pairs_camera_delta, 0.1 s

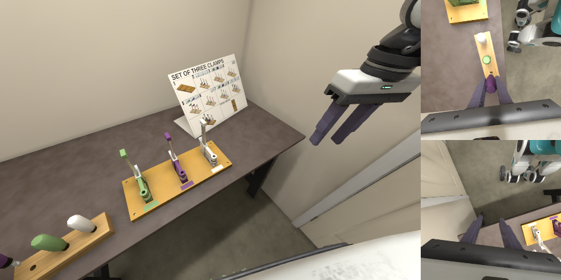R 301 -3 376, 0 69 72, -100 5 -6, 50. L -426 226 271, -1 69 72, 56 60 -57, 27. Base. Camera 1336, 0 -70 -72

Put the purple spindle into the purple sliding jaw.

R: position x=+0 y=+0 z=+1 | L: position x=+19 y=-44 z=-25 rotation rx=-0.5 ry=-4.5 rz=-4.7 grip=-27 | base forward=+0 left=+0 turn_left=+0.0
